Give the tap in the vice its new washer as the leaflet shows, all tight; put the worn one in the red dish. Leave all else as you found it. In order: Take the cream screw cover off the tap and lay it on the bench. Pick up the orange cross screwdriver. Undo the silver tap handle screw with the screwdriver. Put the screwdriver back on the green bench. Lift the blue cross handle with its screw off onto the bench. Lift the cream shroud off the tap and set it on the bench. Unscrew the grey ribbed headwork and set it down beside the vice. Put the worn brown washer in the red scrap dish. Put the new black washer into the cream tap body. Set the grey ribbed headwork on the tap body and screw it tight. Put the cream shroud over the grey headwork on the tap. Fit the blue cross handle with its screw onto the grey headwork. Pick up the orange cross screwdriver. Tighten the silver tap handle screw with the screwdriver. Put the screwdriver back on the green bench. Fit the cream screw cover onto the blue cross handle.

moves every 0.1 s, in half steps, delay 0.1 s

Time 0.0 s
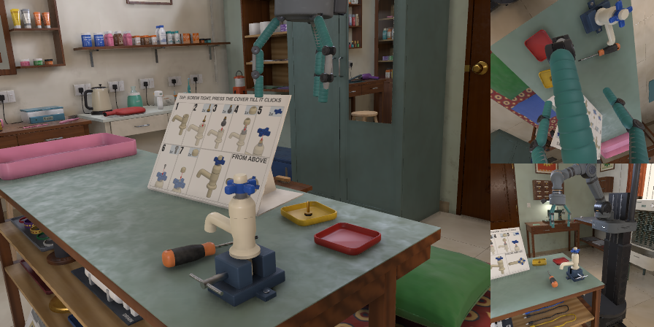C514 R521521450491600499444494417128e567434409

hold
B500503500
B500512500
B500524500
B500536500
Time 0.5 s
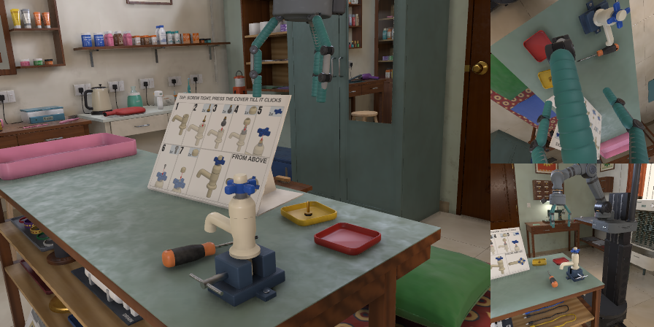C514 R519521448491600498444494417128e566434408

B500546500
B500555500
B500561501
B500564501
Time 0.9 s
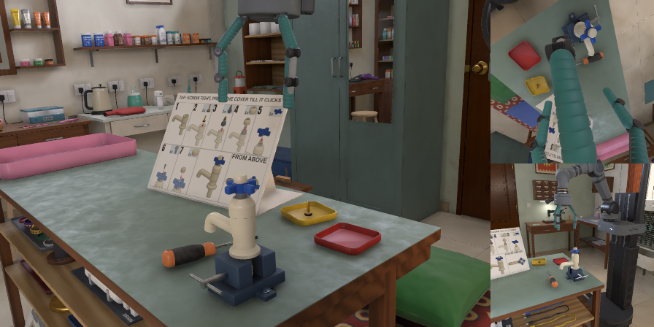C514 R503521434491600499444494417128e551434396

B500564500
B501564500
B501561500
B500555500
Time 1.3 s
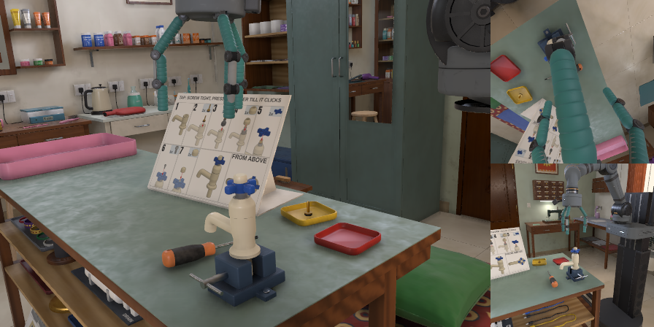C514 R481521416491600499444494417128e530434377

B500547500
B500537501
B500526501
B500514500
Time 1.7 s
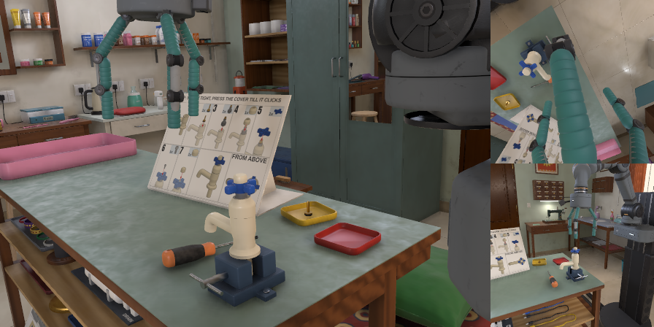C514 R466522402491600499444494417128e514434363

hold
hold
hold
hold
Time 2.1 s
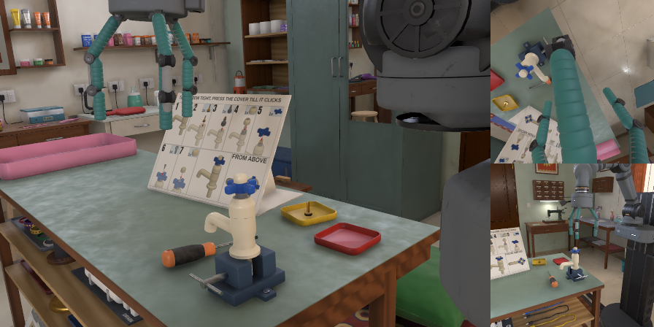C514 R466521402491600499444494417128e511434361

hold
hold
hold
R527502513500500497460
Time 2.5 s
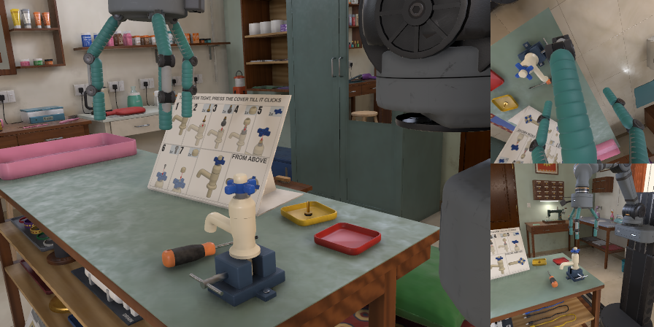C514 R465521401491600499444494417128e511434361

R553502526501500494460
R576502537501500494460
R586504542500500493460
R582504540500500493460
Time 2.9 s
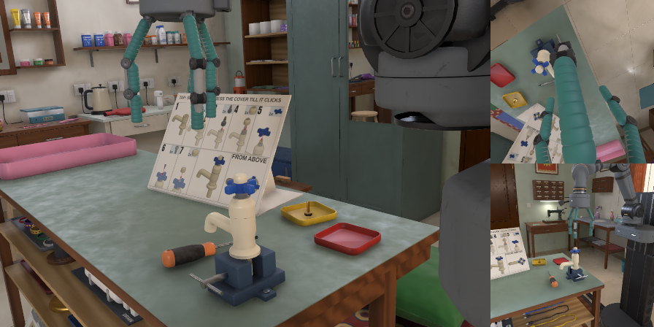C514 R477522407495600500444497417110e515432362

R573504536500500493465
R560502529501500494500
R544502520501500494500
R525500511
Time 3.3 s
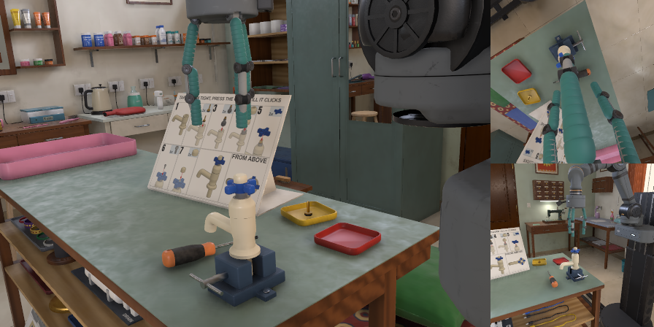C514 R492523414498600500444499417073e521431366

hold
hold
hold
R500504500500472500461
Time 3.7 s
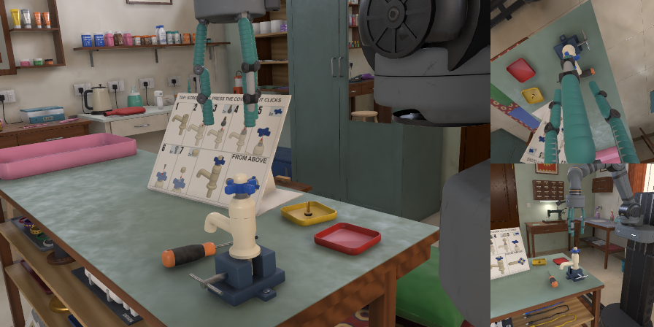C514 R494523415500600500444500417070e522431367

R500508500500442500500
R500512500500420500500
R500512500500408500500
R502512499498402501500
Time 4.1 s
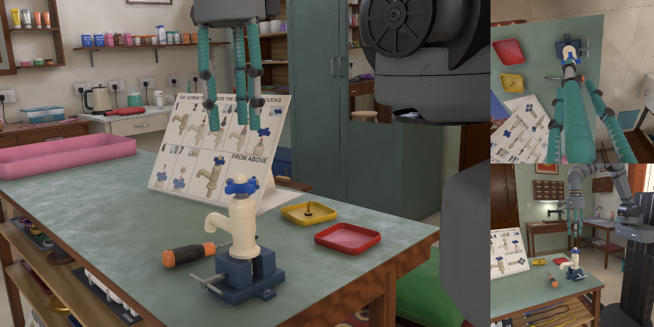C514 R494525415500600500487500401049e523431367

R502512499498400501500
R500514500498400501500
R499514498500402500500
R499512498500400500500
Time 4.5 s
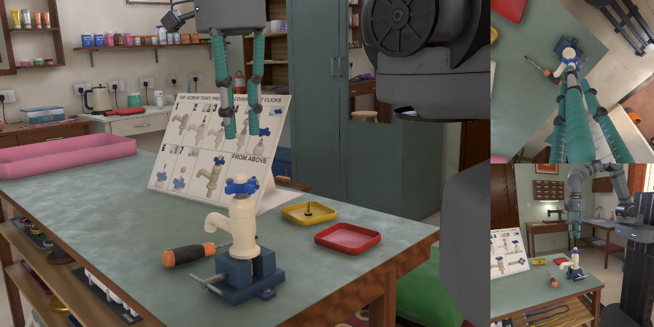C514 R494528415500600500558500419031e523430370

R502512499498400501500
R501514502498402501500
R500514500498402501500
R499516498498400501500
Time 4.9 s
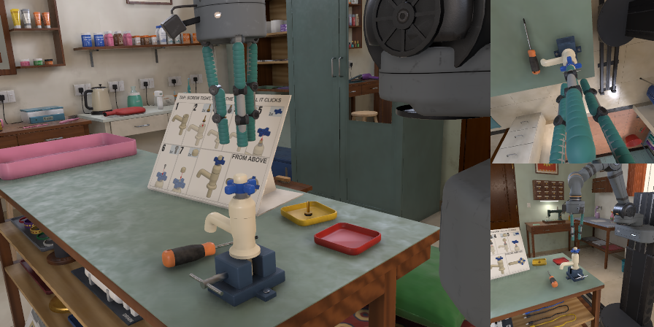C514 R494530415500600500598500480031e524430372

R500518497498400501500
R502524499500406500500
R501528502500416500500
R500530500498446501500
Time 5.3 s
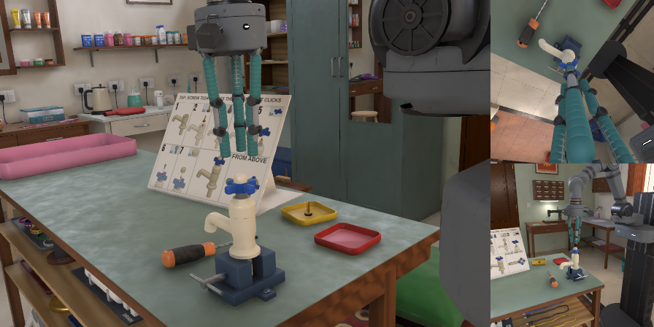C514 R494535415501600500587499550031e525430374

R500528500498474501500
R500518500
R500506500
hold
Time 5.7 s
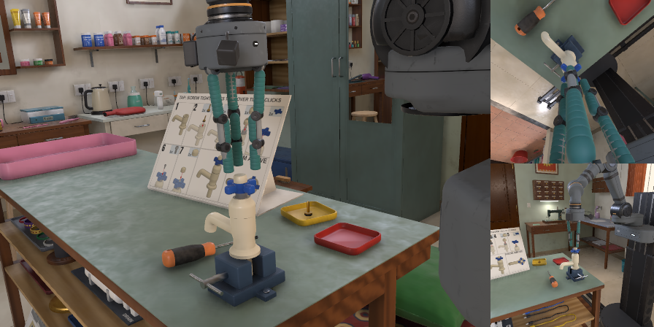C514 R494540415500600500576500566031e524432377

hold
R499500498
R498504497
R497508495
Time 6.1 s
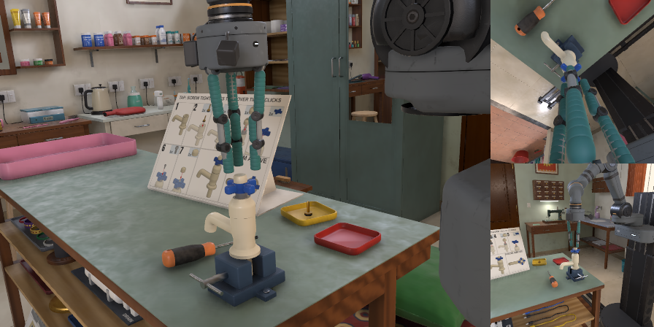C514 R494540415500600500576500565031e524432377

R498510497
R499510498
R500512500
R500512500
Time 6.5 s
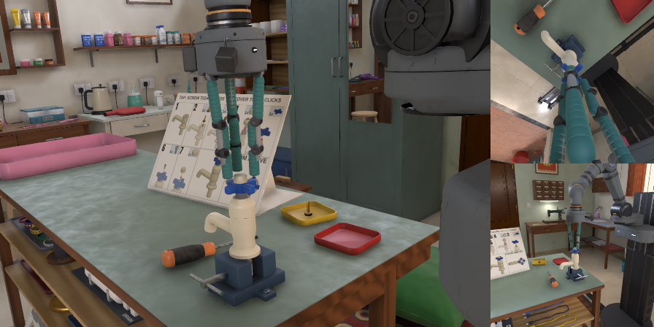C514 R494542414500600500576500565031e523432378

R500510500
R500510500
R500510500
R500510500
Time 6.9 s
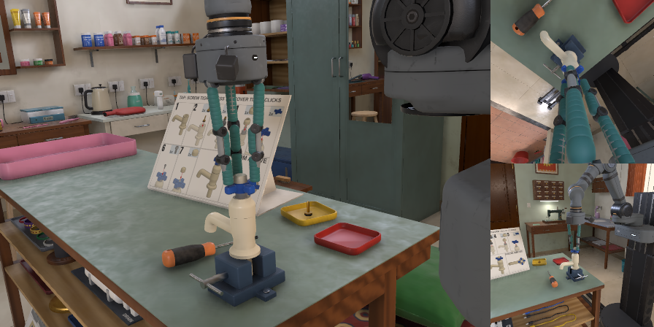C514 R494545414500600500576500565031e522433379

hold
R500500500
hold
hold
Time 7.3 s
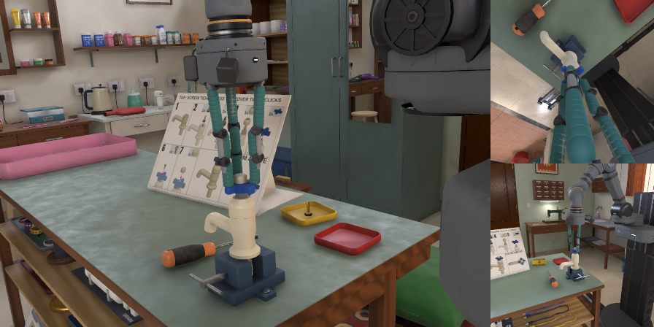C514 R494545414500600500576500565031e522433379

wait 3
R500500500500500500490
R500500500500500500490
R500500500500500500490
R502500499500500500483
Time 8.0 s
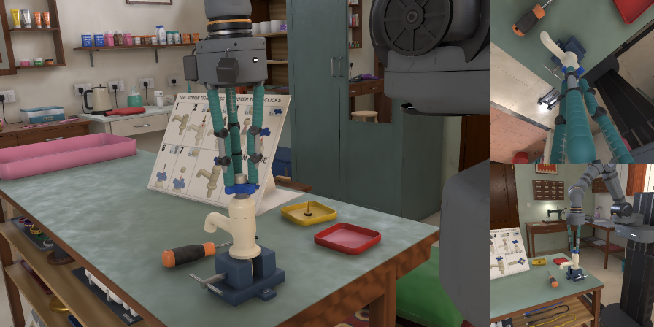C514 R494545414500600500576500565026e522433379

hold
hold
hold
hold
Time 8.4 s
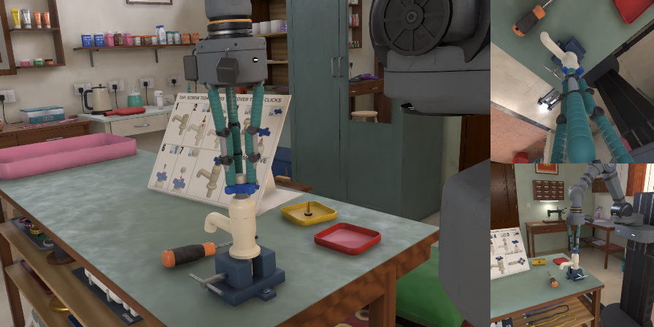C514 R494545414500600500576500565020e522433379

hold
R500496497
R500490497
R500484497
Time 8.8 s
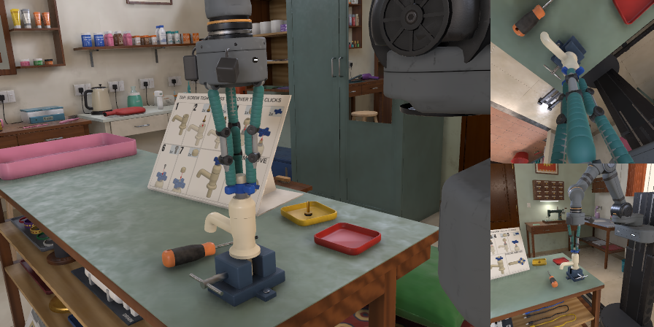C514 R494545414500600500576500565020e522433379

R506484505
R524486537
R543492563
R553516575
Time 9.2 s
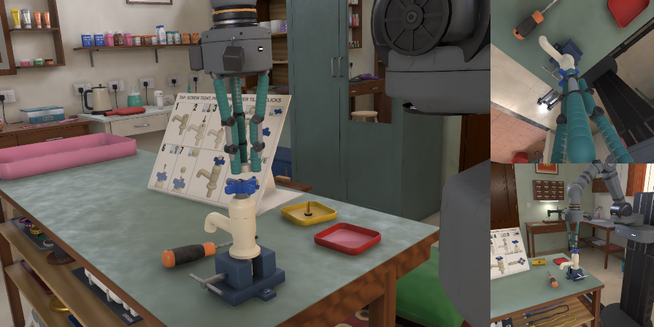C514 R497541419500600500576500565020e524432379

R552544573
R543570560
R535586549
R533590546
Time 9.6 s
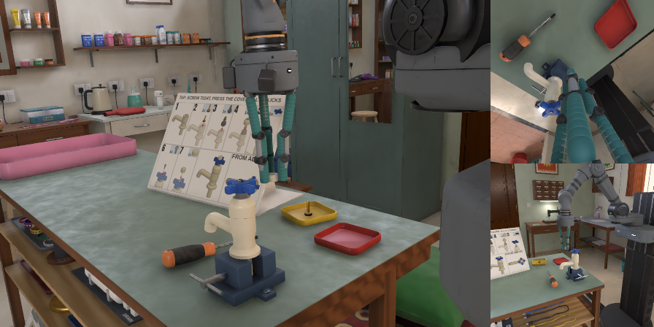C514 R508553433501600499576500565020e527437394

R531592544
R529594541
R524594534
R512586521
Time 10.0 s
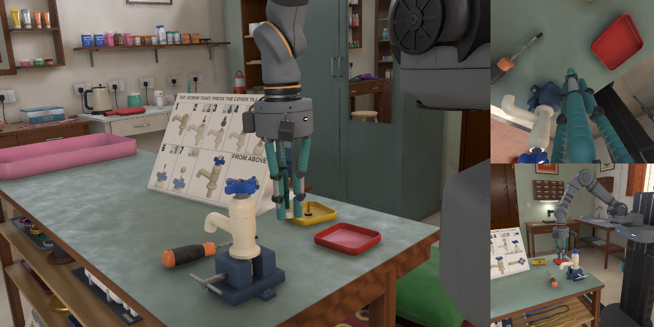C514 R515573442501600499576500565020e527450409

R506574508
R501556502
R498540501
R497520500
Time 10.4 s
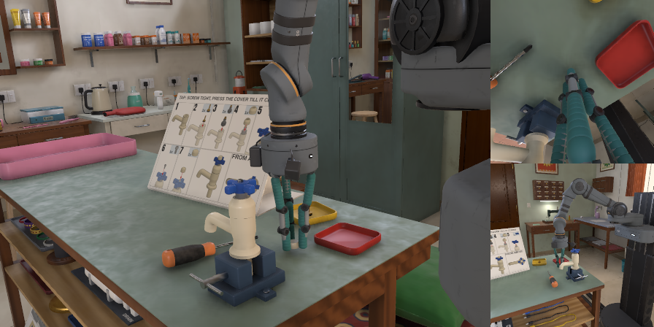C514 R516588444500600500576500565020e526461417

R499506498
hold
hold
R500500500500500500534
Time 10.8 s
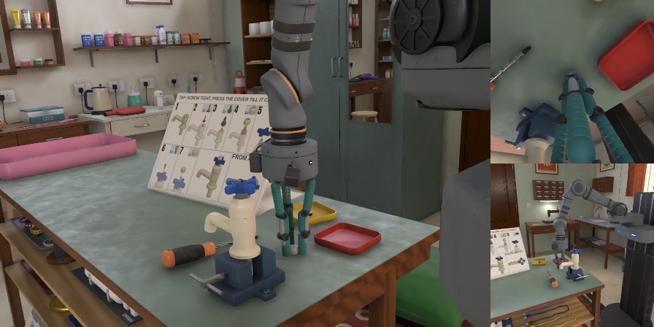C514 R516589444500600500576500565020e525463418

hold
hold
hold
hold
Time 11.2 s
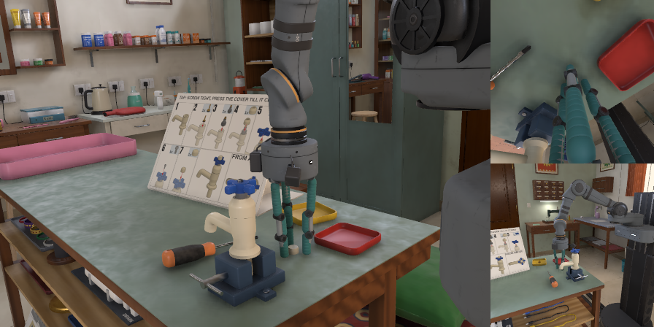C514 R516589444500600500576500565039e525463418

hold
hold
hold
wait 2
R498496501
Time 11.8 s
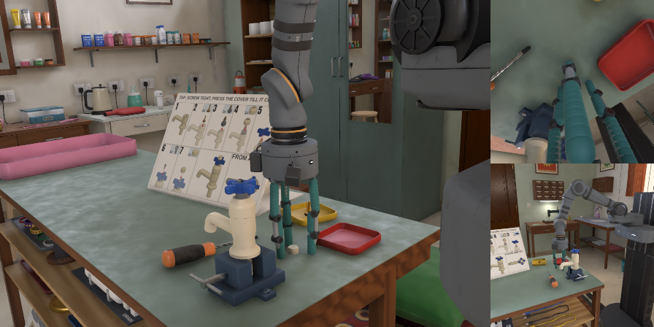C514 R516589444500600500576500565053e525463418

R498478501
R497454500501492502500
R489430498505468507500
R473418497511442512500
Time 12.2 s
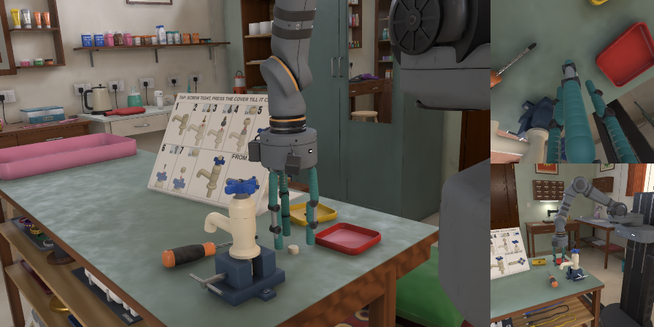C514 R515582444499600501572500569054e526459416

R449420494517430517500
R425430492522428524500
R414438490523428525500
R410442491522428521500
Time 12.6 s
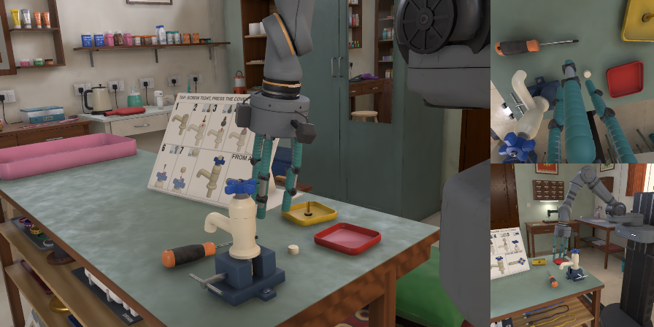C514 R503566443482598512530494595054e529445407

R403458488518428512500
R398476484513428501500
R400490483507432490500
R411500485505440479500
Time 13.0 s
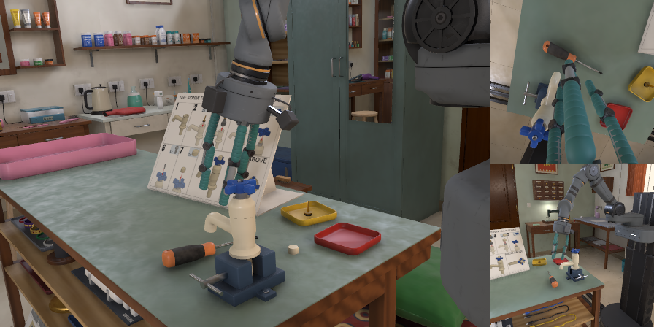C514 R482558440471595510477483596054e527442401

R417510488503440473500
R421522490501436467500
R431538490500434468500
R452560495500438476500
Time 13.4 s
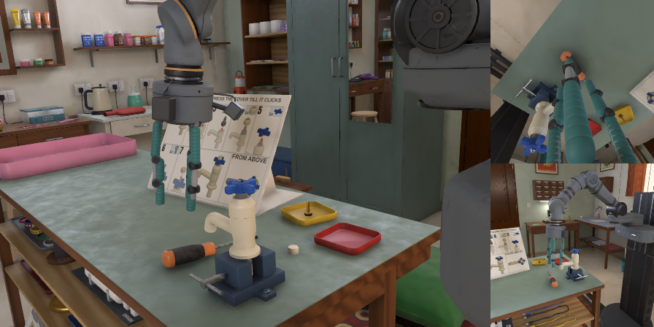C514 R464561437490600501432493573054e509453400

R474570499500448486500
R490562500502466496500
R496542501503482500500
R498518501
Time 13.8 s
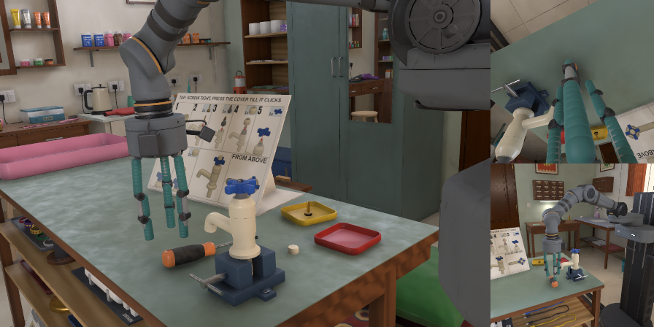C514 R459575436501600500412501547054e498471402

hold
hold
R500500500
hold
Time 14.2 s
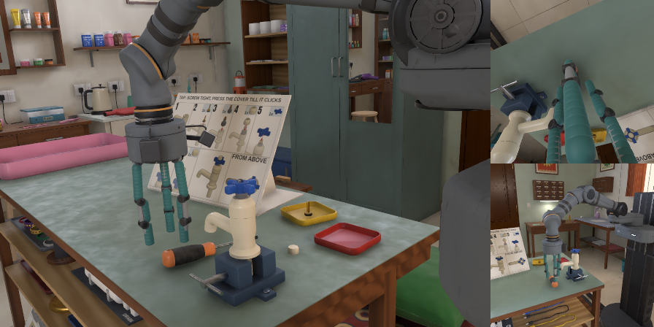C514 R459576436500600500411500546054e497472402

R499510498
R500532497
R500548497500502500500
R500548497
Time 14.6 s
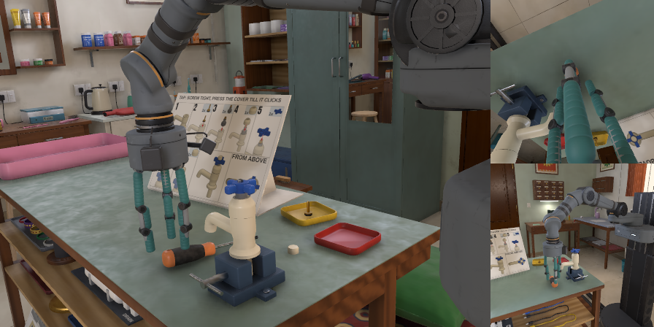C514 R459581435500600500411500546054e497474403

R499534498
R500516500
hold
hold
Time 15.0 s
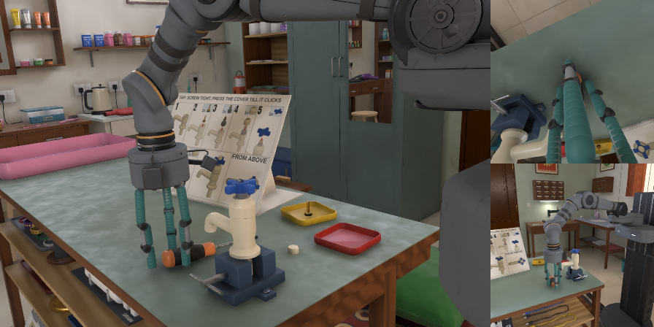C514 R459587435500600500412500547054e495479403

hold
R500500500500500500485
hold
hold
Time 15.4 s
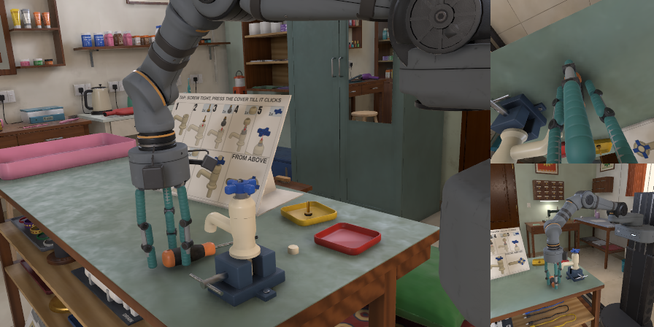C514 R459587435500600500412500547050e496479403

hold
hold
hold
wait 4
R502472503506500491500
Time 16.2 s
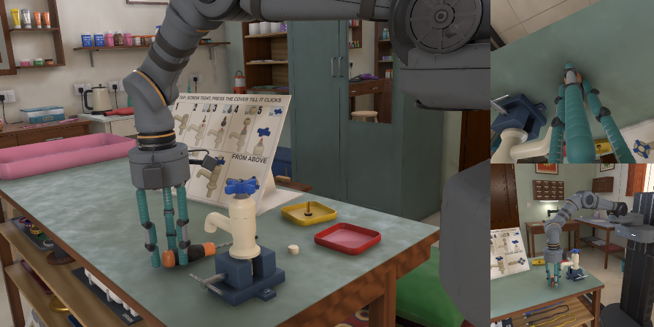C514 R459587435500600500412500547040e496479403

R506444505512500482500
R514422510517500473500
R527412517523500467500
R539414527523500464500
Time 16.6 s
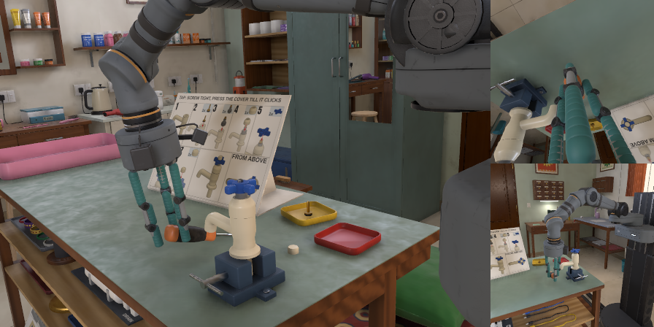C514 R462574437515598509412509547040e493475399

R549422531522500465500
R552436532520502469500
R547452528516502474500
R529474516510500483500
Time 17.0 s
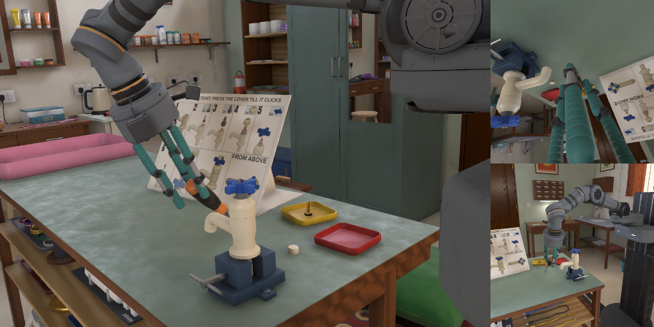C514 R471559443536590523416521550040e490473394

R509492506
R501498502
hold
hold
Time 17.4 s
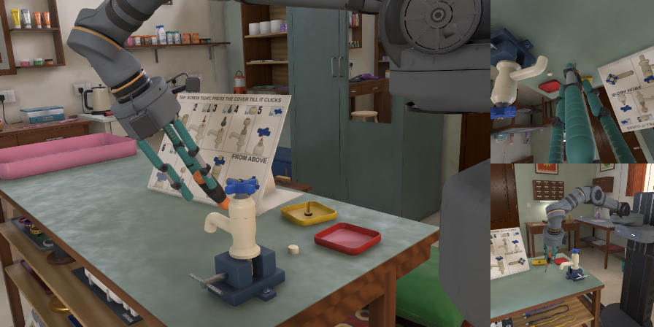C514 R474557444541588526417524550040e489473393

hold
R502500499500500500490
R502500499500500500490
R500500500500500500490
hold
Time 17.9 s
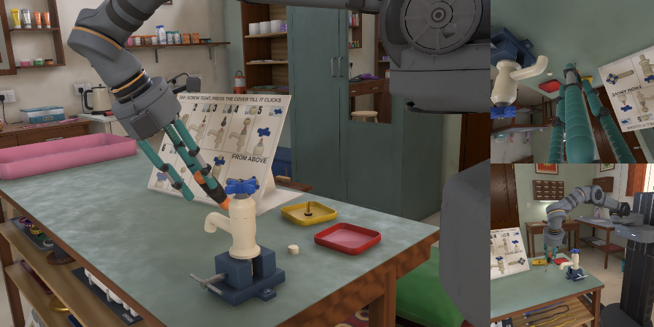C514 R474557444541588526417524550039e489473393

hold
hold
R504488502496500505500
R510468507488502514500
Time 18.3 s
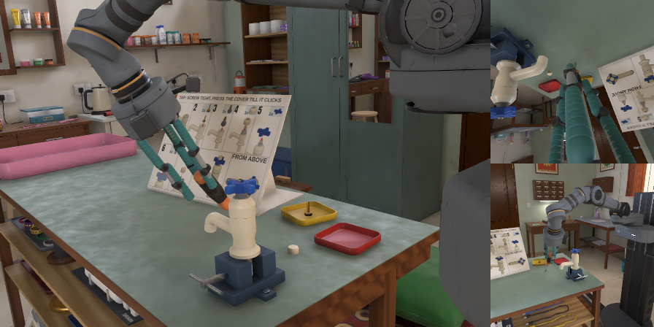C514 R474557444541588526417524550038e489473393

R519456513479502525500
R524458517473502531500
R524466517470502534500
R523472515468502535500
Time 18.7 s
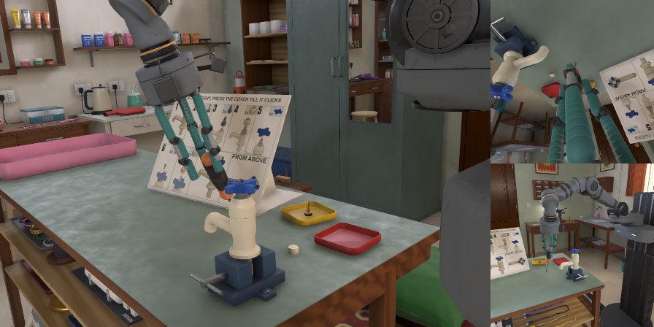C514 R478548447523597511413515548038e500462399

R523478515468502535500
R524484517468502535500
R518490514475502527500
R507496507488502514500
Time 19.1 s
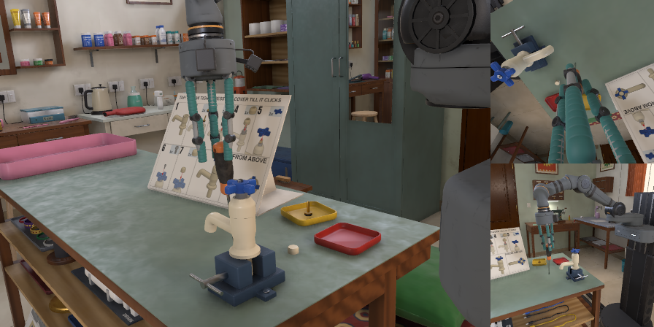C514 R483544451498599488412504547038e516459411

R500500500498500504500
hold
hold
hold
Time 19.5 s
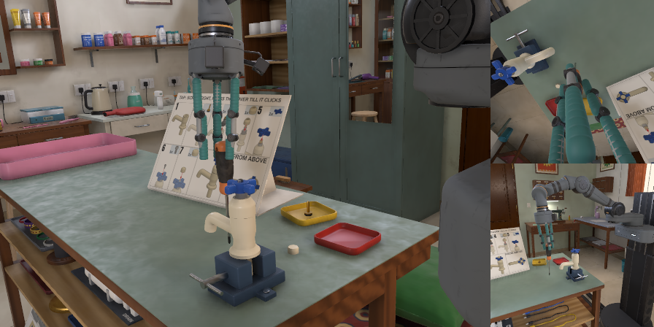C514 R483544451494599486412501547038e519459414

hold
hold
R499504498
R500508500
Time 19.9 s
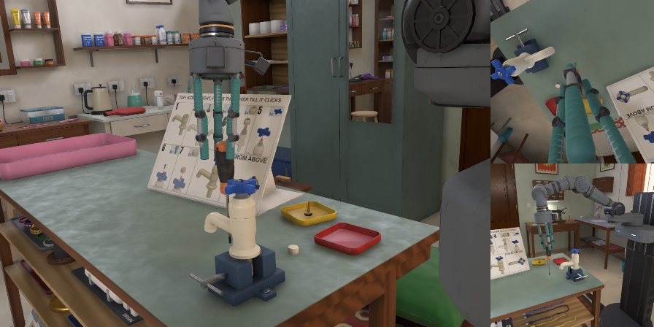C514 R483544451494599486412502547038e519459414

R500512500
R500512500
R500510500
R500500500
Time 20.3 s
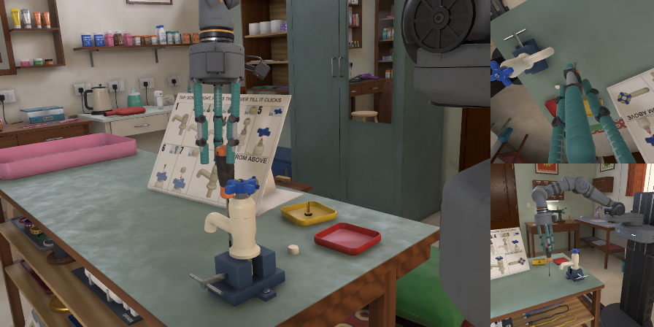C514 R483546451494599486412502547038e519460414

hold
hold
hold
hold
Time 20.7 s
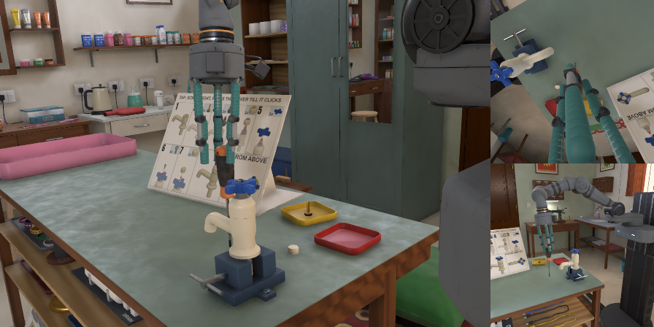C514 R483546451494599486412501547038e519460414

hold
R500508500
R500514500502500499500
R498516497508500497500
R495516496513500493500
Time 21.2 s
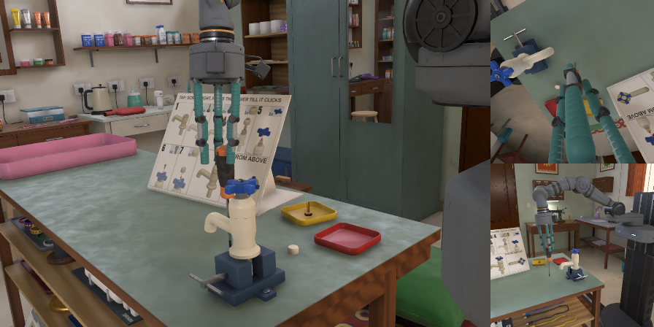C514 R483546451494599487412501547038e519460414

R490516497517500493500
R492516499517500493500
R494516502512500496500
R498514504
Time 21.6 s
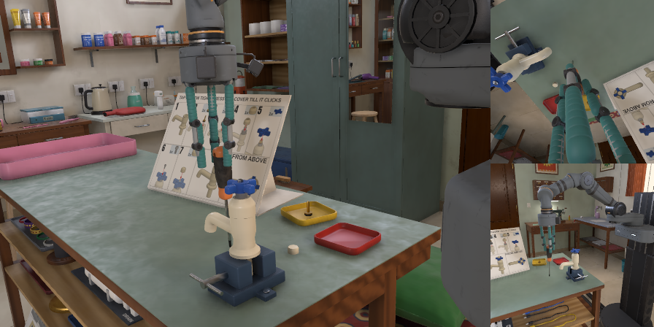C514 R481546449499600497412501547038e516455408

hold
hold
R499498506
R499482506503498500500
